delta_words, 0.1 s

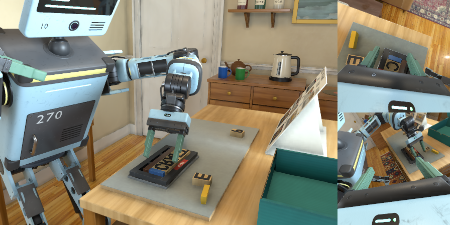R -306 96 623, 59 41 69, 73 9 -68, 110. L -17 334 705, -22 78 -58, -94 0 35, 72. Base. Camera 426, 0 29 96, 100 -1 0

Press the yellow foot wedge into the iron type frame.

R right 0 L right 16 up 1 near 10 ccw 14 B500500500
